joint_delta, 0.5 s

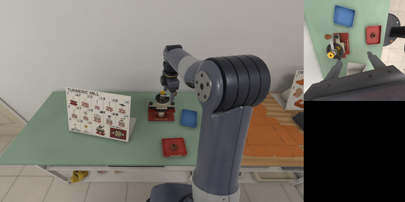R joints -15 33 69 0 78 84, 540 129 310, 1 0 -100, -93 -36 -1, 80. Torso joints 573. Base. Camera 22 163 781, 70 7 -71, 11 -99 0

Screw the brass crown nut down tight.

R500468540500492455500 B500500500
